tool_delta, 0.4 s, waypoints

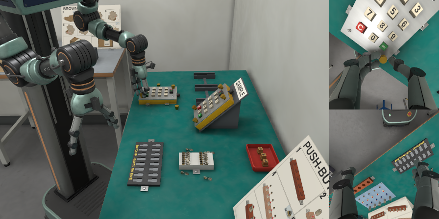R -219 477 628, 0 100 0, 61 0 79, 126, tips 0 -75 146, 12 74 147, -12 74 147. L -132 626 1133, 0 100 0, 58 0 -82, 19, tips 0 19 145, 12 -17 147, -12 -18 146. Base. Camera 679, -2 54 84, 100 4 0

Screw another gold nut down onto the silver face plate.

R499500500500500500500 L500500500500500501491t500496500i500505500m500504500 B500500501
